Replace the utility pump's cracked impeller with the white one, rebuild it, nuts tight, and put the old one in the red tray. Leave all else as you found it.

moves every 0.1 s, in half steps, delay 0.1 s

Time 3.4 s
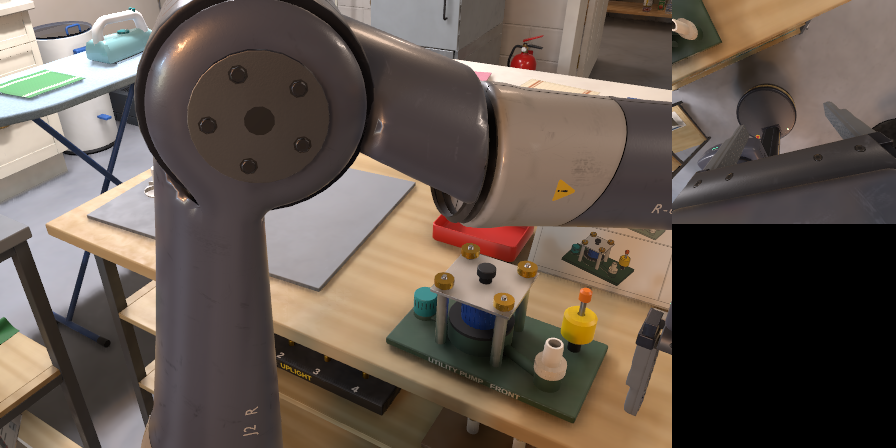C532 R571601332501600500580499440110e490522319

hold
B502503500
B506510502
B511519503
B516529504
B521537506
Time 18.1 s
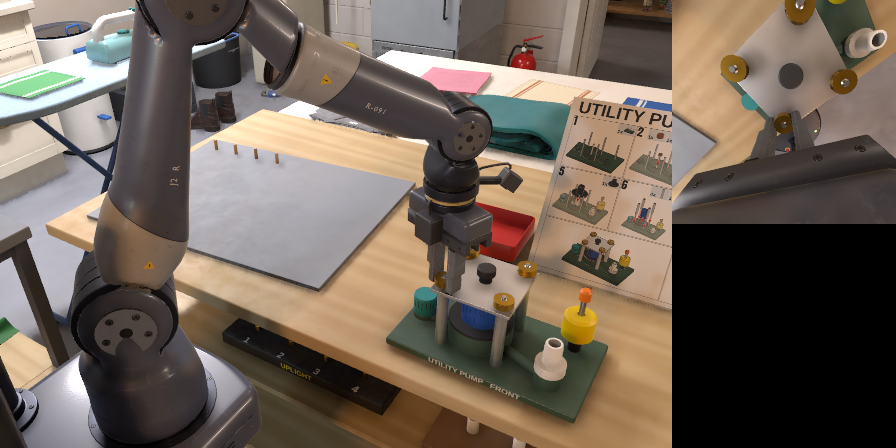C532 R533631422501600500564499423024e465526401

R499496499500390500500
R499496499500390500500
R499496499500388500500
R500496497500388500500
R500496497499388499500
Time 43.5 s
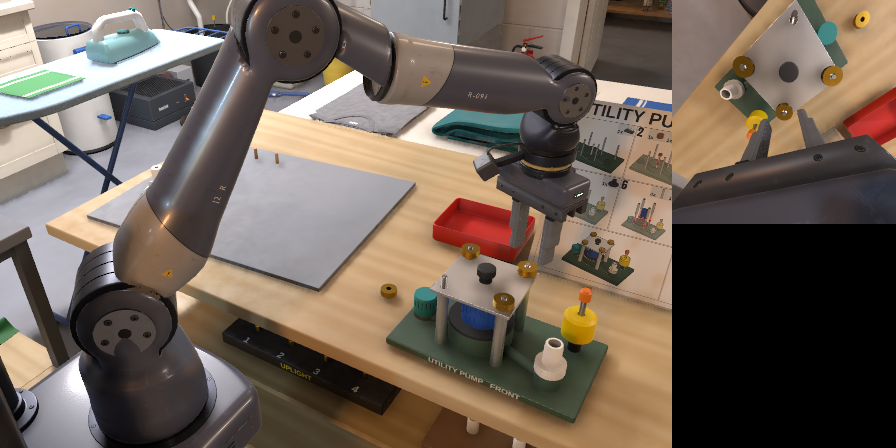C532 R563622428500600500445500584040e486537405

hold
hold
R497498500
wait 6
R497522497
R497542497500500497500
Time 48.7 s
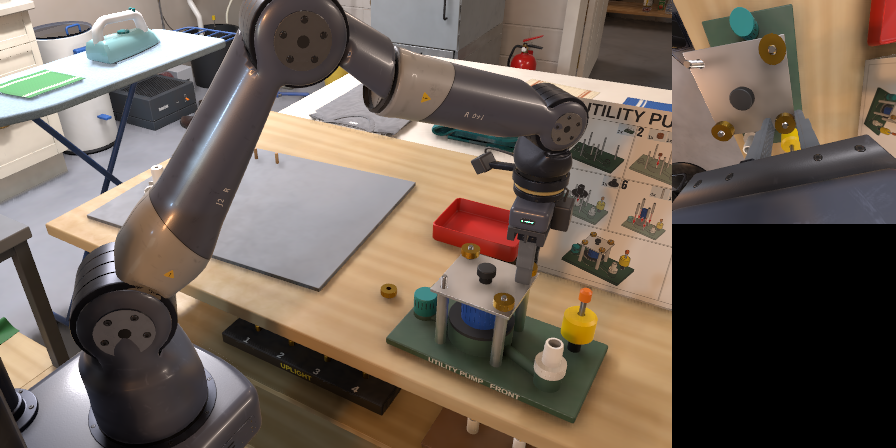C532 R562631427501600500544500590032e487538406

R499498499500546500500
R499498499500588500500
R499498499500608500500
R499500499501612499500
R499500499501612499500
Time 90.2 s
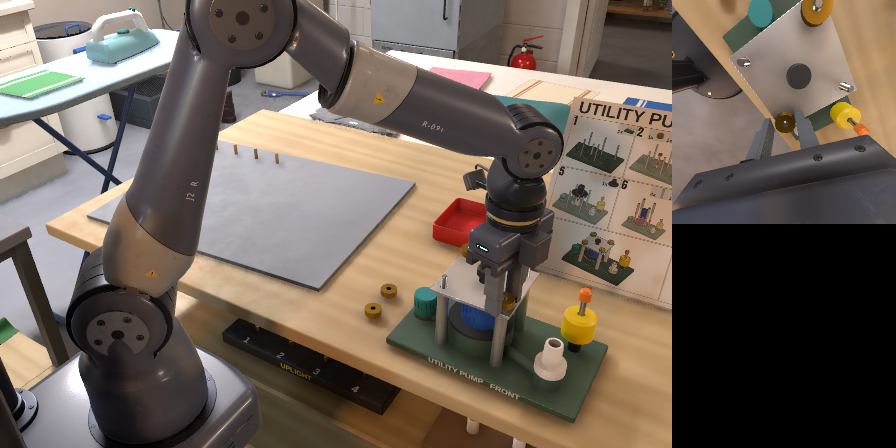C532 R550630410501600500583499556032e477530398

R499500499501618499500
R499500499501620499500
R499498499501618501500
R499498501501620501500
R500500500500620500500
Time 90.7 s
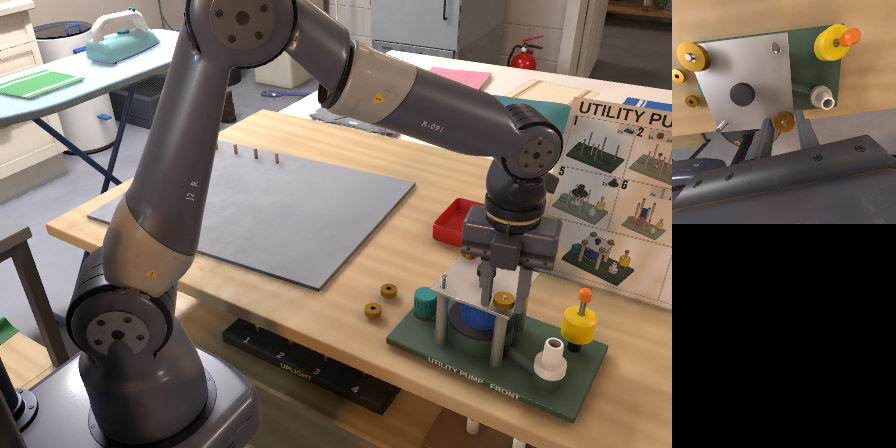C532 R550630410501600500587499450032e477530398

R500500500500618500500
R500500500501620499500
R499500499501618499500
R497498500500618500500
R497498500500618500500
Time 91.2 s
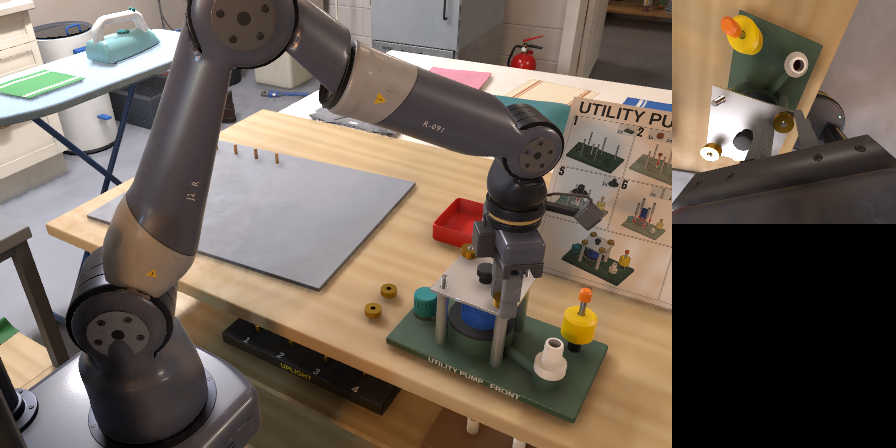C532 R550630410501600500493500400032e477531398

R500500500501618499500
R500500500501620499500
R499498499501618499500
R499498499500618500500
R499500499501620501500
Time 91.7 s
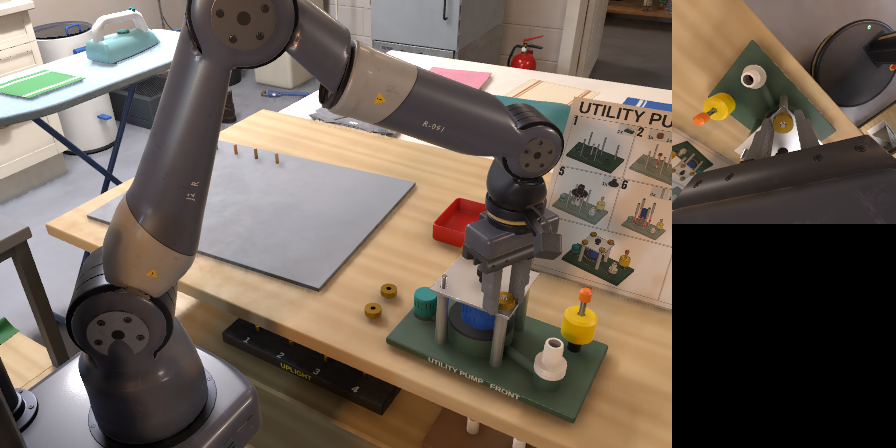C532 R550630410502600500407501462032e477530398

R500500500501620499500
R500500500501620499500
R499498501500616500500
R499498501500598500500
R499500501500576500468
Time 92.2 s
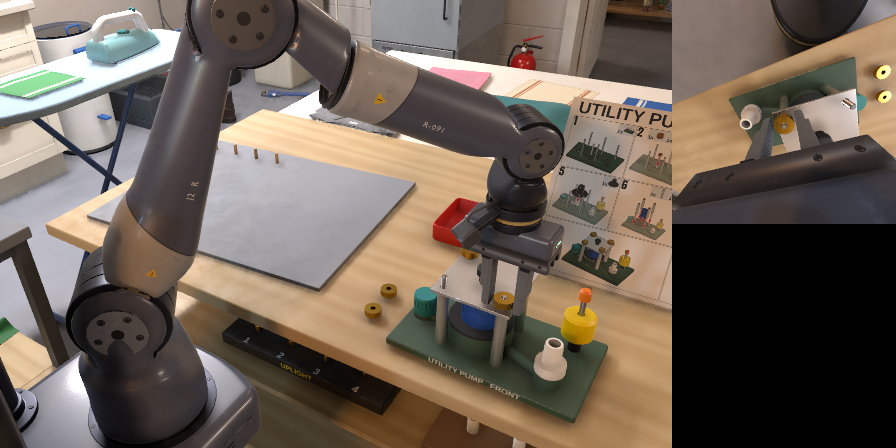C532 R550630410501600500425501566032e477531398

R499500499500542500500
hold
hold
hold
hold
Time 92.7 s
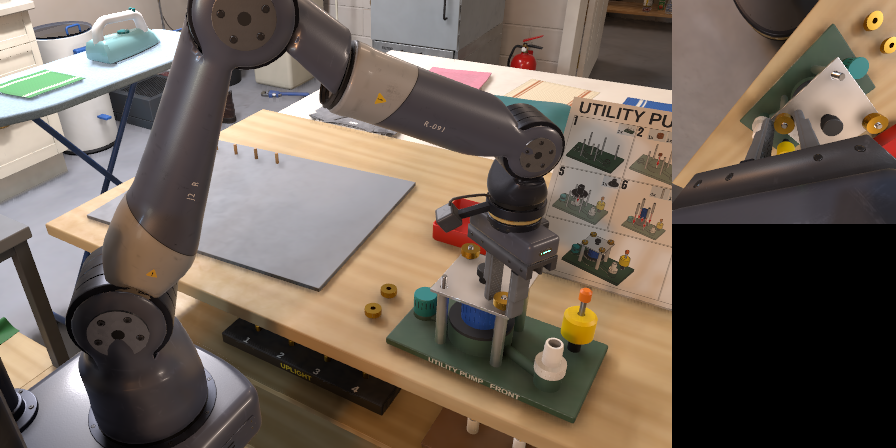C532 R550630410501600500453501588032e477531398

hold
hold
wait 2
R500498500500450500500
R500498500500400500500
R500498500500382500500
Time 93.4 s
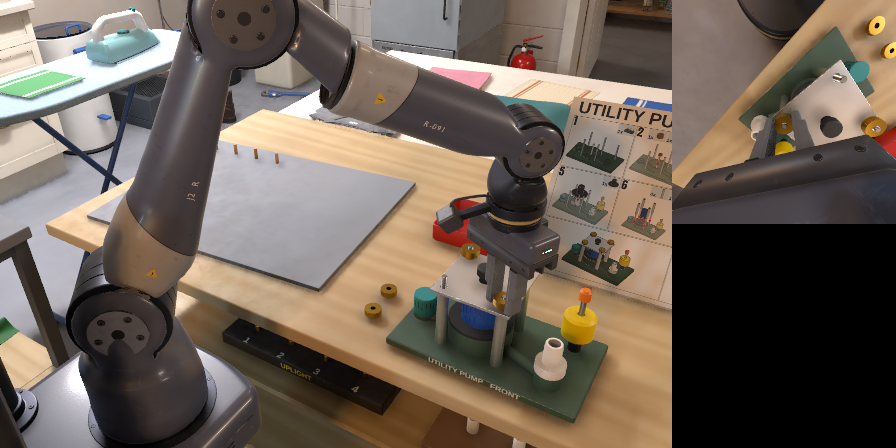C532 R550630410501600500441501581024e477531398

R499498501500382500500
R499498501500380500500
R497498500500382500500
R497498500500380500500
R496498502499382499500
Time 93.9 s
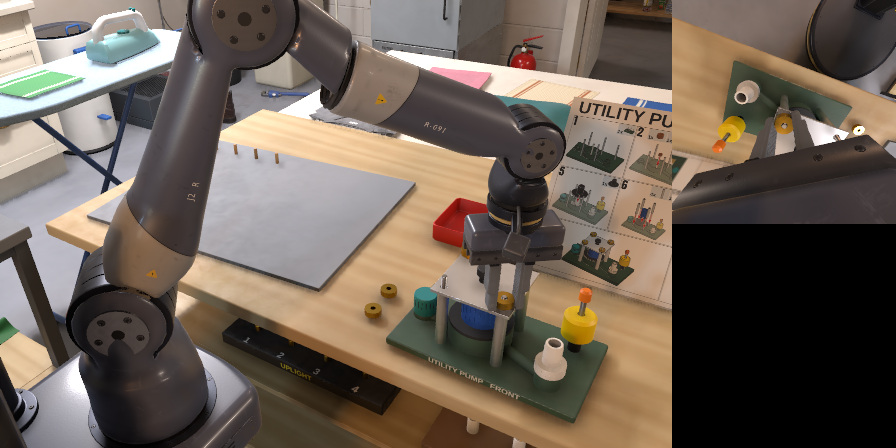C532 R550630409501600500402501482024e477531398

R496498502499384499500
R496498502499382501500
R494498500499380501500
R494498500499378501500
R494498500499380501500
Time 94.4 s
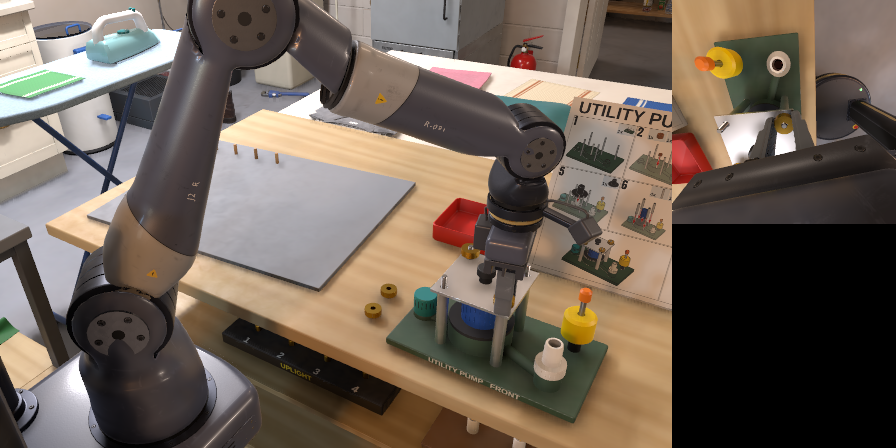C532 R551630410502600500472501404024e477530398

R493498499499380501500
R494498497497378500500
R494498497497382500500
R494498497497380500500
R494498497497382500500
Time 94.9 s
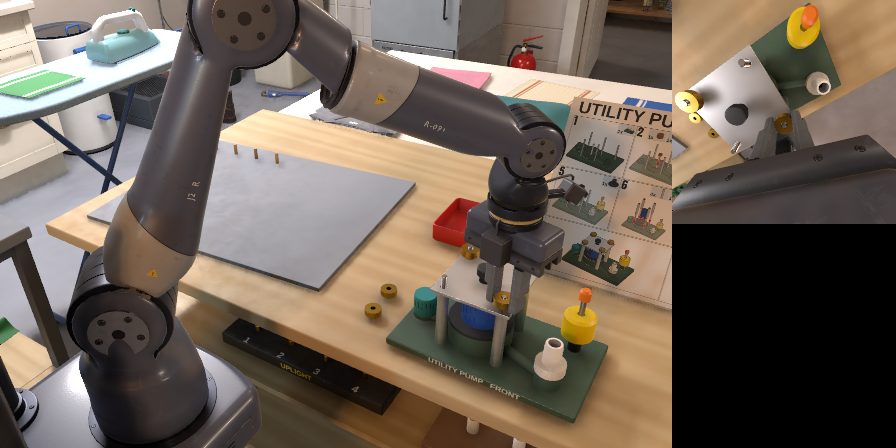C532 R551630410501600501575499434024e477531398

R496498496497382500500
R496498496497380500500
R496498496497380497500
R497498497497382497500
R498498496499380499500
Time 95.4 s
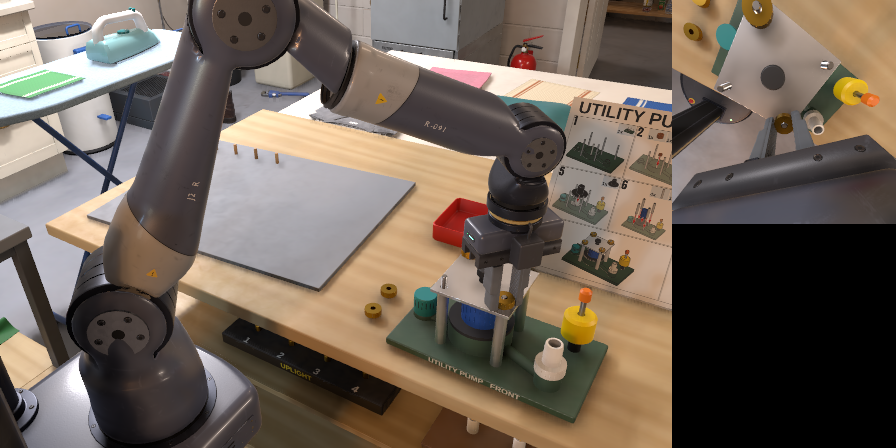C532 R550630410501600500592499538024e477531398

R498498496499382499500
R498498496499404499500
R500498497499426499510
R499498499499456499508
hold
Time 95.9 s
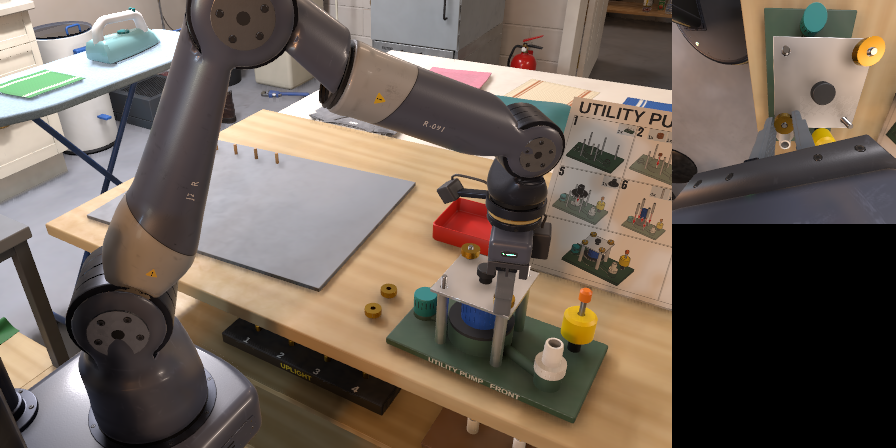C532 R550630410501600500522500598029e477530398

hold
R499500499500508500500
R499500499500550500500
R500500500500594500500
R500498500500616500500
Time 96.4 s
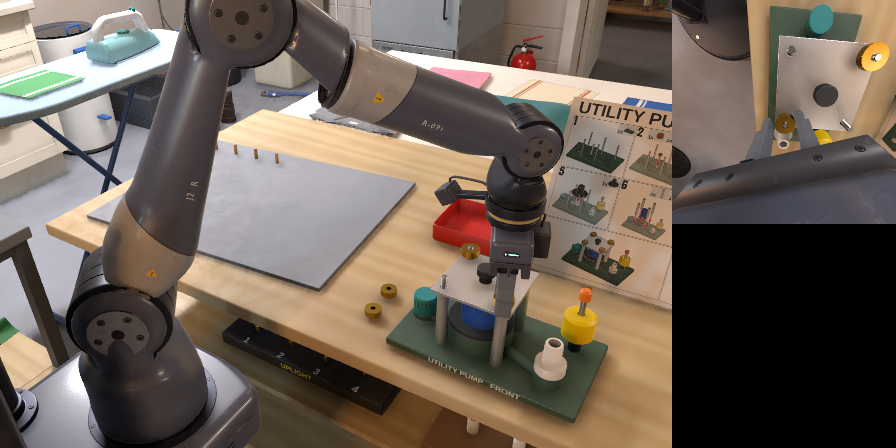C532 R550630410501600500531500595032e477530398

R500498500500620500500
R499500499501622499500
R499500499501618499500
R499498499500620500500
R500498500501618501500
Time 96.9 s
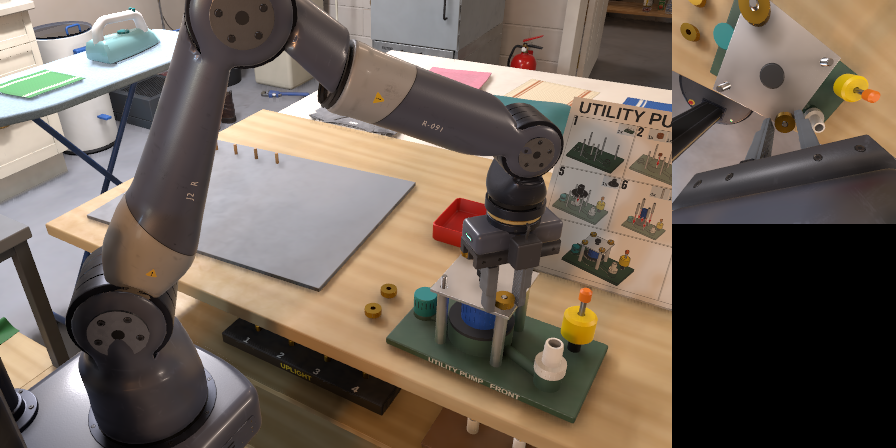C532 R550630410502600500599498514032e477530398

R499500501501618499500
R497500500500618500500
R497498500500620500500
R500500500501618499500
R500500500501618499500
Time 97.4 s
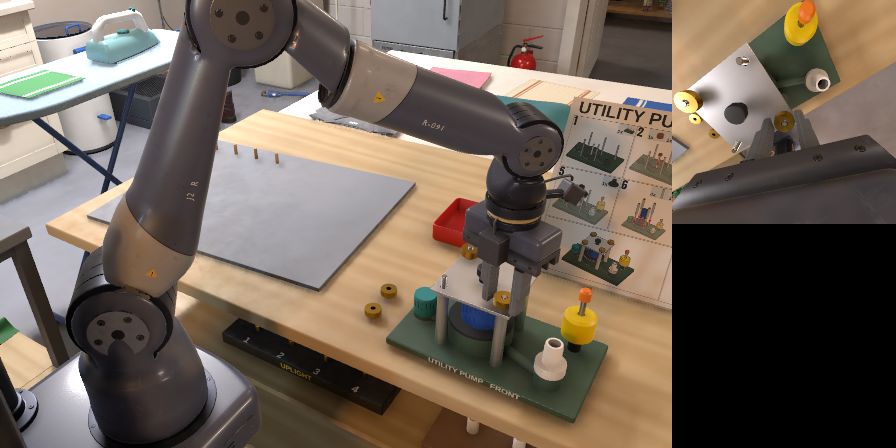C532 R550630410501600499556499417032e477530398

R500498500501620501500
R499498499501620501500
R499500499501620499500
R500500500501616499500
R500498500500618500500
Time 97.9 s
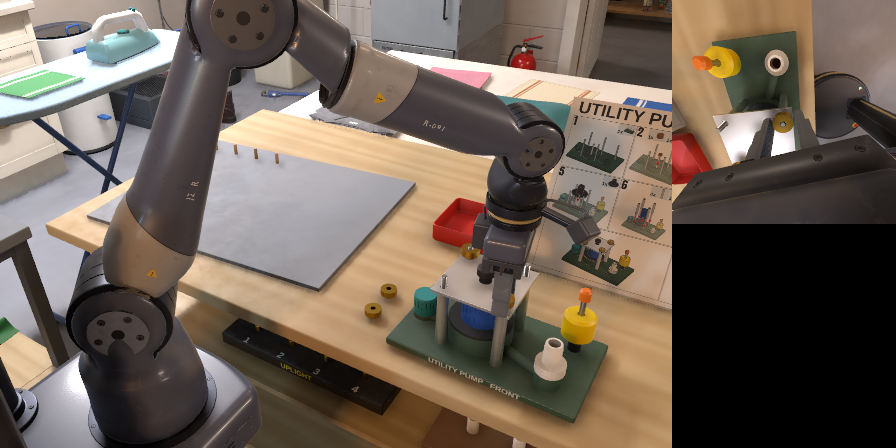C532 R550630410501600500450500413032e477530398

R499498499500620500500
R497500500501620499500
R499500501501618499500
R500500500500620500500
R500498500500620500500
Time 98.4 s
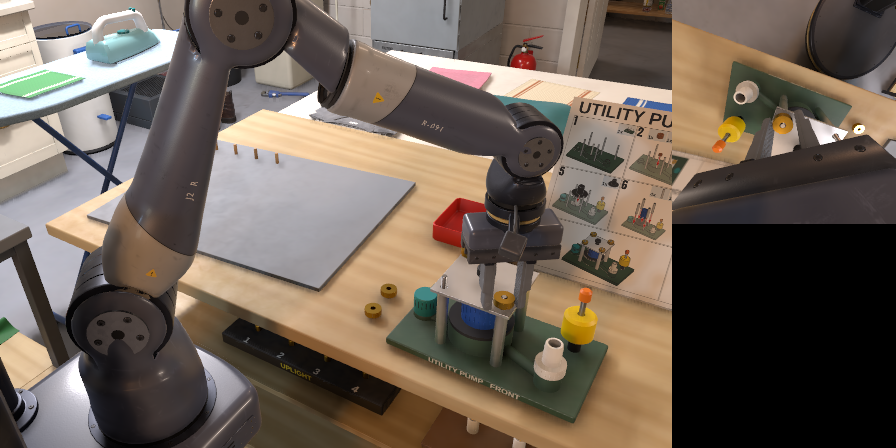C532 R550630410502600500400502506032e477530398

R499498499501618499500
R499498499501600499500
R499500499500576500468
R500500500500542500500
hold
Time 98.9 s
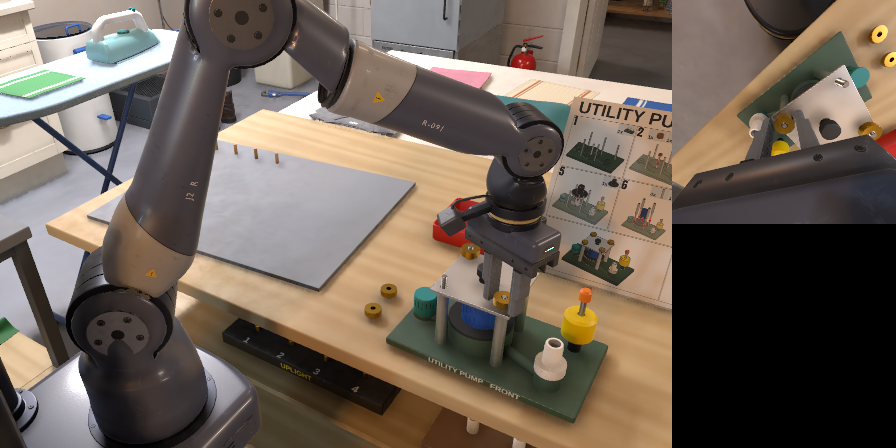C532 R550630409501600500448501585032e477530398

hold
hold
hold
R500498500500500500500
R500498500500492500500
R500498500500450500500
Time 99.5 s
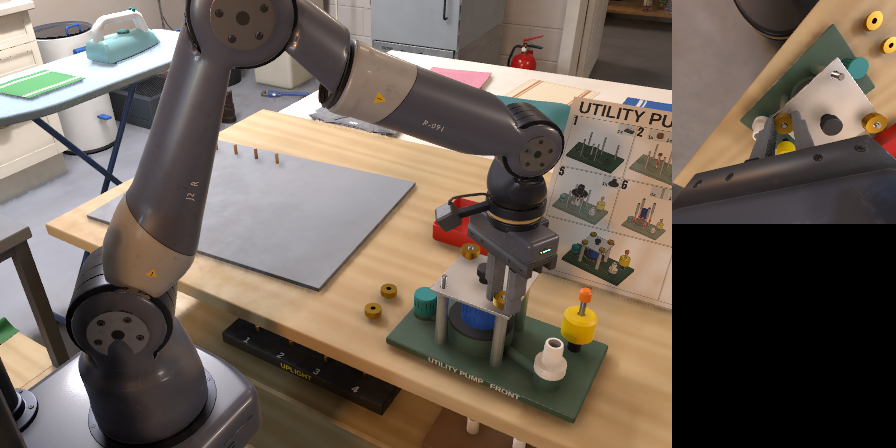C532 R550630410501600500453501588024e477530398

R500498500500406500500
R500498500500386500500
R499498501500382500500
R499498501500378500500
R499498501499380501500
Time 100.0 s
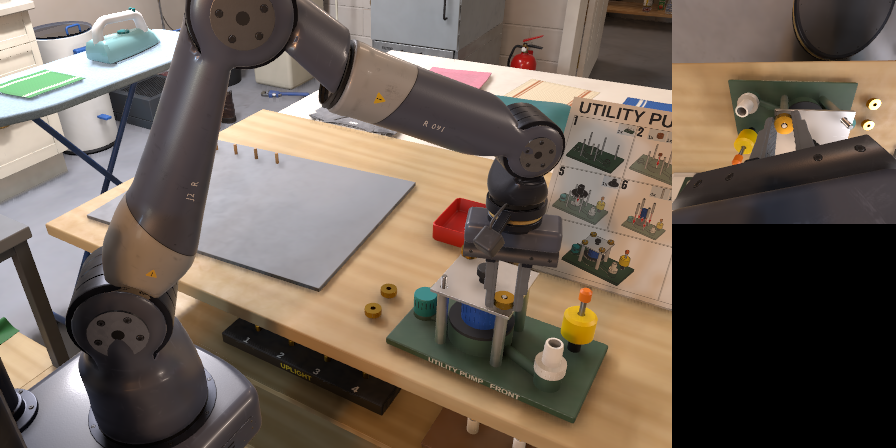C532 R550630409501600500401501516024e477530398

R497498500497382500500
R496498502499380499500
R496498502500380500500
R496498502499380501500
R494498500499382501500
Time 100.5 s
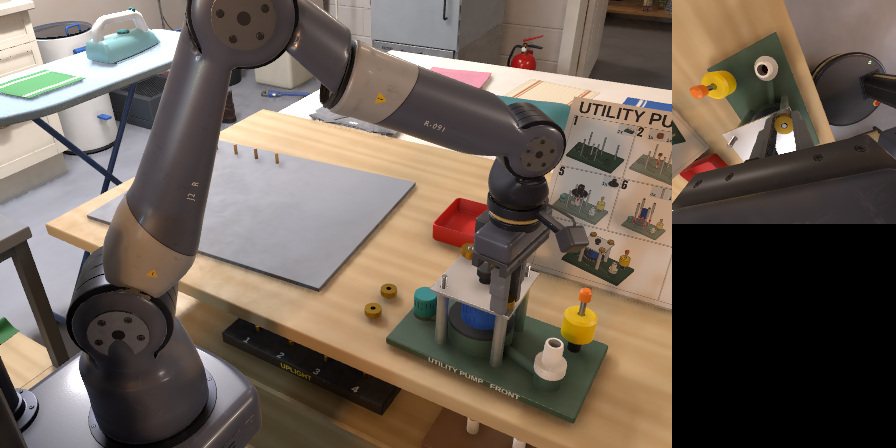C532 R551630410502600500442501418024e477530398

R494498500499382501500
R494498500499382501500
R493498499497380500500
R494498497497380500500
R494498497497382500500
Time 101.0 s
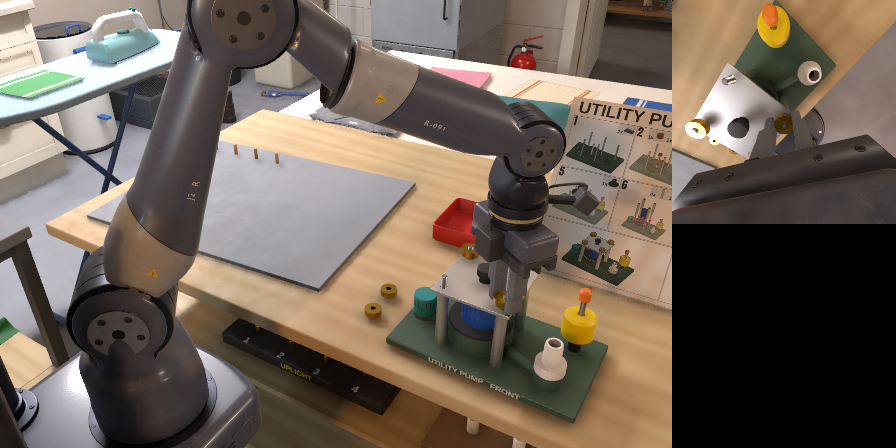C532 R551630410502600500548500412024e477530398

R494498497497380500500
R494498497497382500500
R496498496497382500500
R496498496497380500500
R496498496496382499500
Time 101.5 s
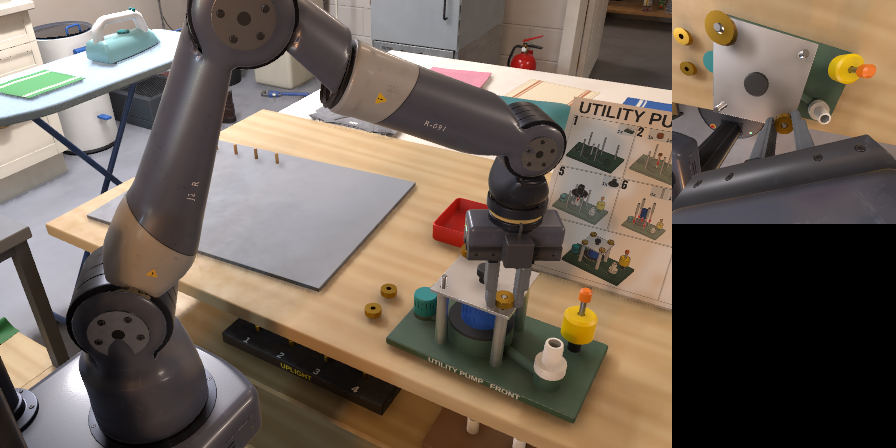C532 R550630410501600501600499506024e477530398

R498498496497382497500
R498498496499382499500
R498498496499386499500
R498498496499402499500
R500498497499424499510
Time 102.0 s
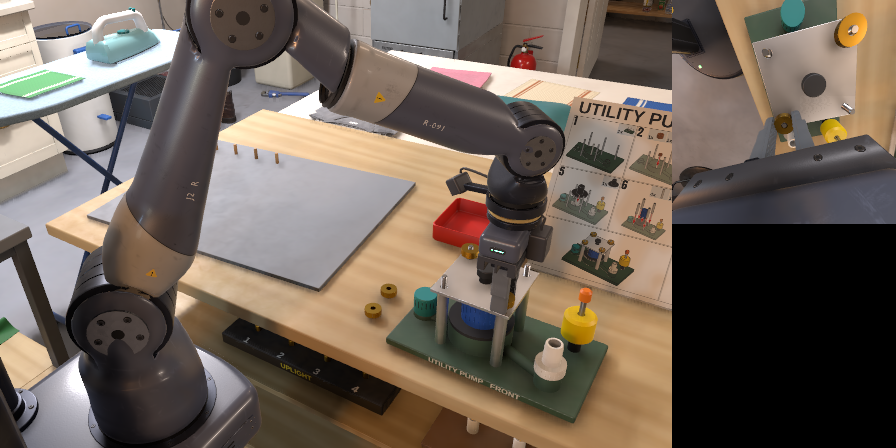C532 R550630410501600500541499591024e477530398

R500498497499458499508
hold
hold
R497500500500508500500
R497500500500550500500
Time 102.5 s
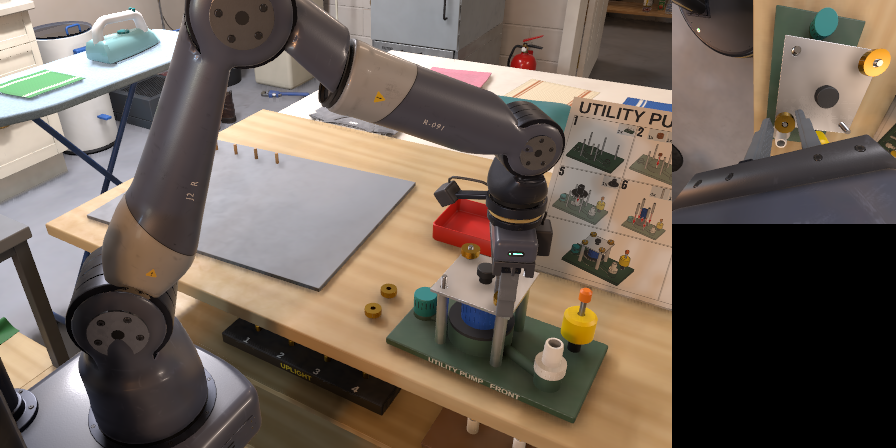C532 R550630410501600500517500599034e477530398

R500500500500594500500
R500498500500616500500
R500498500501620499500
R499500499501620499500
R499500499500620500500
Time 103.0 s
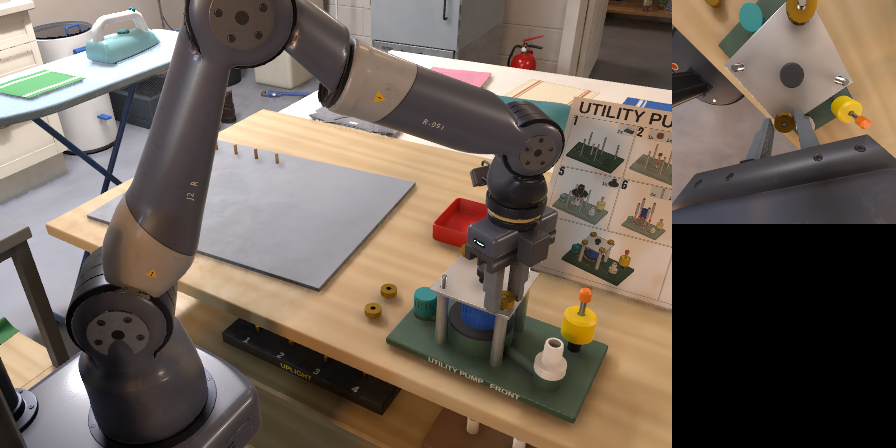C532 R550630410502600500588499547032e477530398

R500500500500620500500
R499498501500620500500
R497498500503620500500
R499500499501618499500
R499500499500620500500
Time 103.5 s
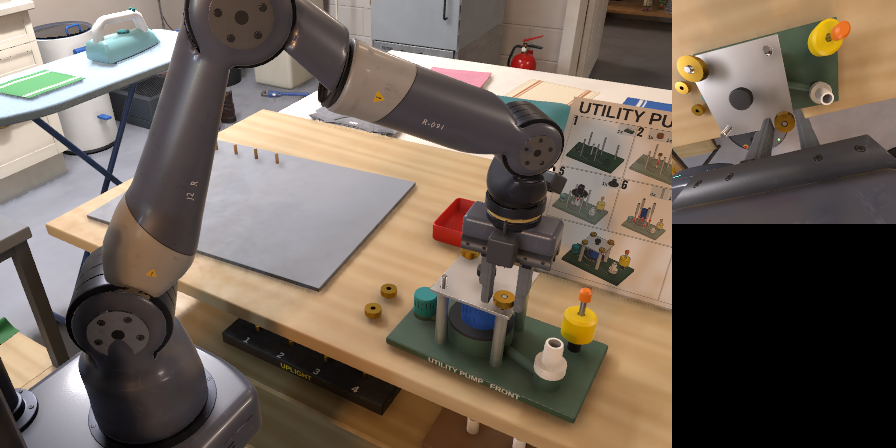C532 R550630410501600500581499441032e476530398

R500500500500620500500
R500498500501618499500
R500498500501618499500
R499498499501618501500
R499500499501620501500
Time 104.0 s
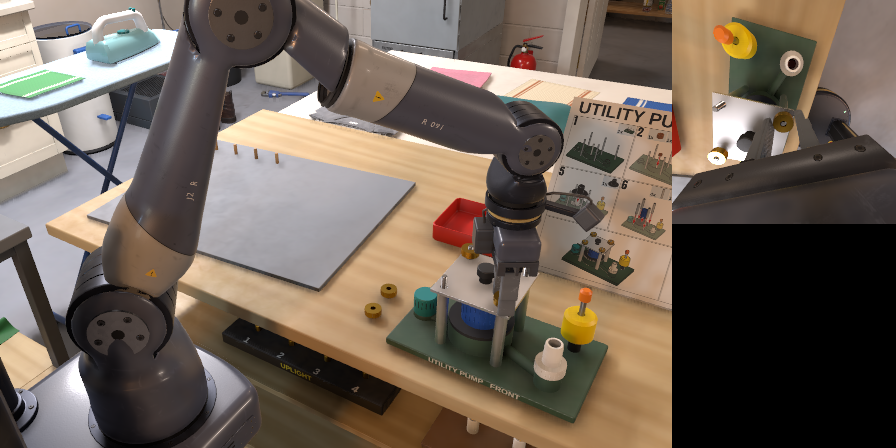C532 R550630410502600499483500402032e476530398

R499500501501622499500
R499500501501620499500
R499498499500620500500
R499498499500620500500
R500500500501618499500
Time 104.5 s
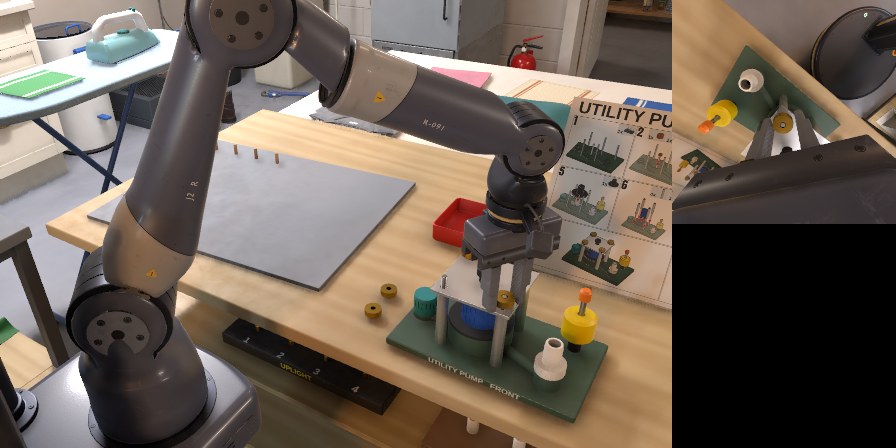C532 R550630409501600499403501474032e477530398

R500500500501618499500
R499500499500620500500
R497498500500616500500
R499498501501596499500
R500500500501574499468
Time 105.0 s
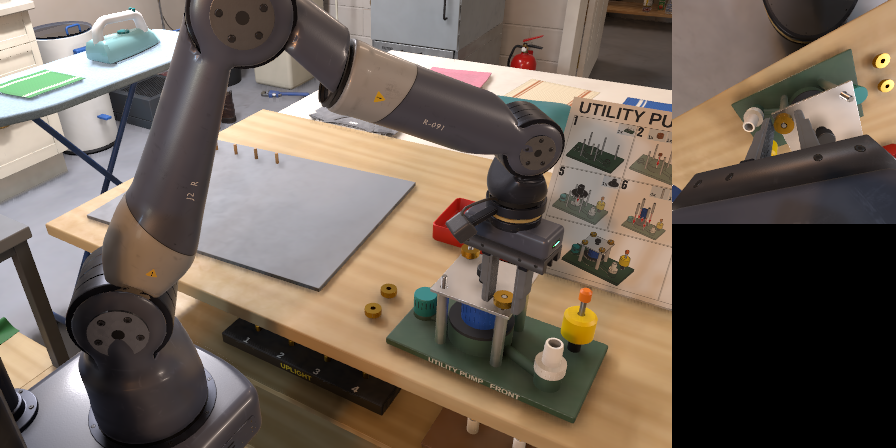C532 R550630410501600500432501573032e477530398

R500500500500544500500
hold
hold
hold
hold
R499498499500450500500
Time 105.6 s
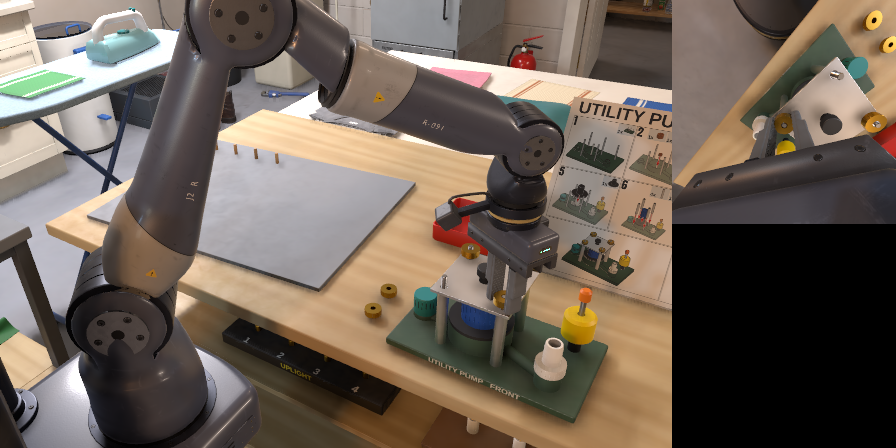C532 R550630410501600500454501589024e477530398

R499498499500402500500
R500498500499384501500
R499498501499384501500
R499498501500384500500
R497498500500382500500
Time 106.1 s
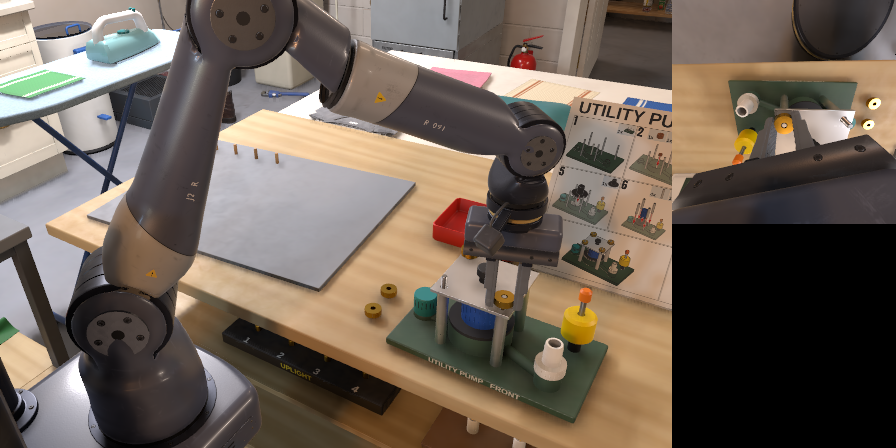C532 R550630409501600500402501518024e477530398

R497498500500382500500
R496498502500384500500
R496498502499384499500
R496498502499382499500
R494498500499382501500
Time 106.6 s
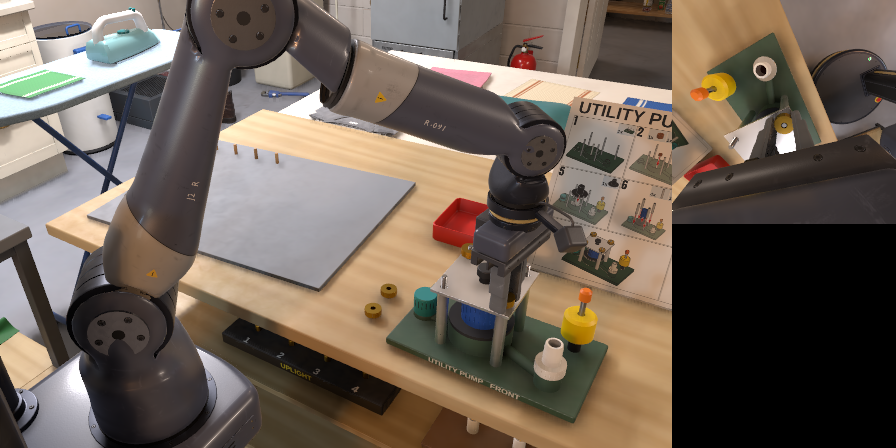C532 R551630410502600500439501420024e477530398

R494498500499382501500
R494498500499384501500
R494498500499382501500
R494498497497384500500
R494498497497382500500
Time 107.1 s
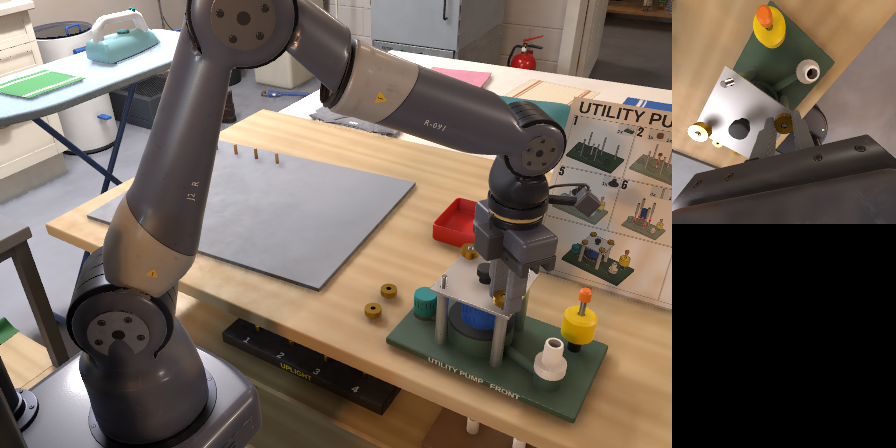C532 R551630410501600501544500410024e477530398

R494498497497382500500
R494498497497384500500
R496498496497384500500
R496498496497382500500
R496498496497382500500
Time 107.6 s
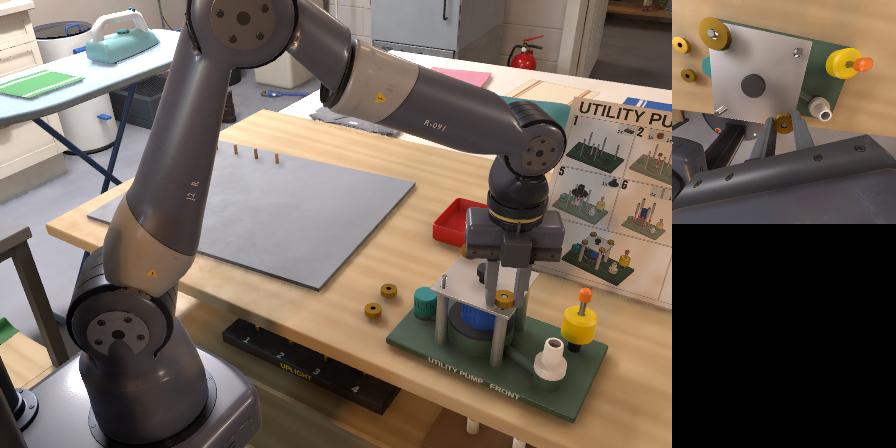C532 R550630410501600501600499498024e477530398

R497498497499382499500
R497498497499382499500
R497498497499390499500
R499494499499432501500
R499490499499474501500
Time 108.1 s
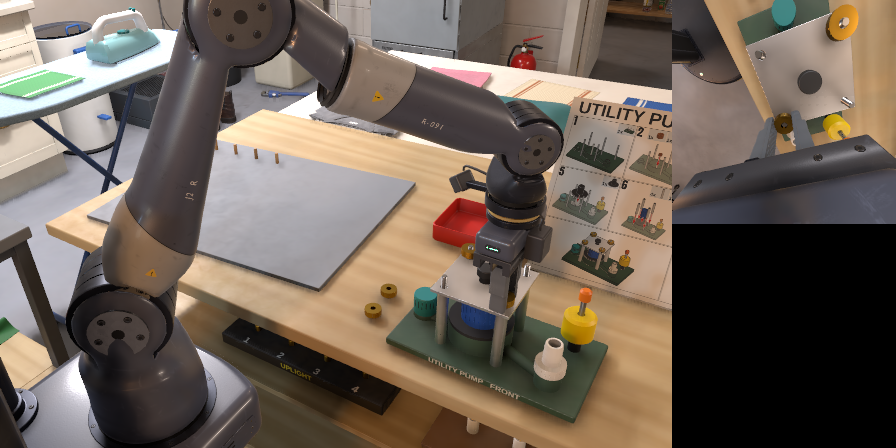C532 R550629410502600500552499585024e476530398

hold
hold
hold
R499488499
R499474499500502500500
